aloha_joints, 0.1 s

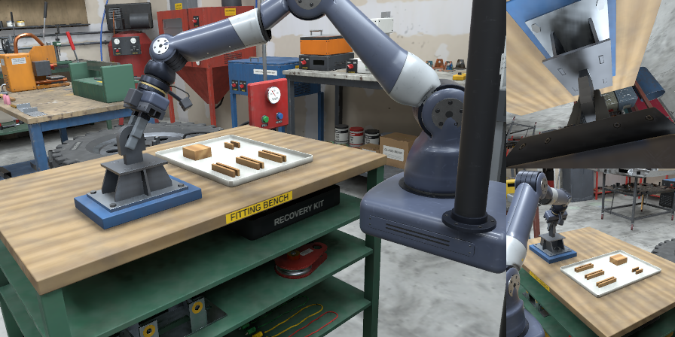R joints -32 54 49 31 58 -63, 579 445 149, 6 56 -83, -99 12 0, 16. Torso joints 503. Base. Camera -311 961 393, 67 -68 -31, -72 -69 -5
[-0.565, 0.935, 0.859, 0.540, 1.016, -1.100, 0.15, 0.503, 0.000, 0.000, 0.000]

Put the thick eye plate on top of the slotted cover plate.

[-0.565, 0.939, 0.871, 0.545, 0.999, -1.112, 0.01, 0.504, 0.000, 0.000, 0.000]
